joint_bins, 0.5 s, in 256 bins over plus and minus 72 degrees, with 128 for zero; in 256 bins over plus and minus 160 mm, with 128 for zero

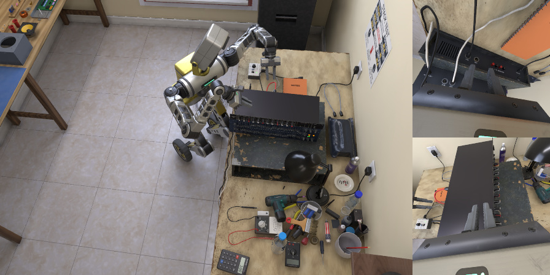R joints 97 18 -38 94 -100 99 21, 455 -11 1124, 46 58 -67, 78 -62 0, 12. L joints 114 111 -80 137 112 -81 -5, 296 326 922, 49 -35 -80, 57 82 0, 29. Torso joints 227. Base. Camera 1209 -792 2587, -43 29 -85, 63 77 -6

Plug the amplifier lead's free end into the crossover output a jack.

128 128 128 128 128 128 128 27 121 141 123 130 93 131 164 66 129 128 128 128
